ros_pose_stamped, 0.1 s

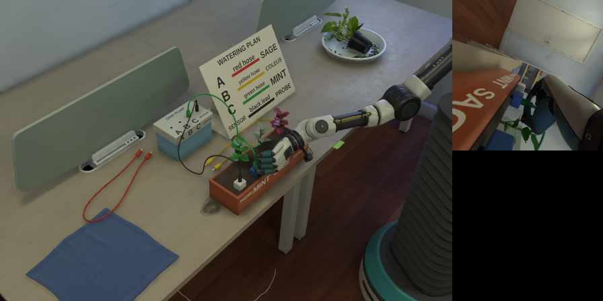R 774 -156 129, 89 -34 -30, 36 93 2, 2, tips 16 34 107, 18 56 110, 7 45 62, -10 42 56, -22 42 51. Base. Camera 1204 969 1296, -21 -71 -68, -96 29 0
pose: {position: {x: 0.7744, y: -0.1562, z: 0.1289}, orientation: {x: 0.155, y: 0.792, z: -0.098, w: 0.583}}
gripper: {position: 0.0016}
thumb: {thumb_x: 0.0161, thumb_y: 0.0339, thumb_z: 0.1067}
index: {index_x: 0.0184, index_y: 0.0561, index_z: 0.1097}
middle: {middle_x: 0.0066, middle_y: 0.0449, middle_z: 0.0625}
ring: {ring_x: -0.0101, ring_y: 0.0423, ring_z: 0.0561}
little: {little_x: -0.0221, little_y: 0.0415, little_z: 0.0508}
base: {forward: 0.0000, left: 0.0000, turn_left: 0.000}

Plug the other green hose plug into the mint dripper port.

pose: {position: {x: 0.7748, y: -0.1570, z: 0.1310}, orientation: {x: 0.152, y: 0.795, z: -0.100, w: 0.578}}
gripper: {position: 0.0000}
thumb: {thumb_x: 0.0198, thumb_y: 0.0493, thumb_z: 0.0962}
index: {index_x: 0.0234, index_y: 0.0356, index_z: 0.0947}
middle: {middle_x: 0.0066, middle_y: 0.0449, middle_z: 0.0624}
ring: {ring_x: -0.0101, ring_y: 0.0429, ring_z: 0.0560}
little: {little_x: -0.0217, little_y: 0.0415, little_z: 0.0507}
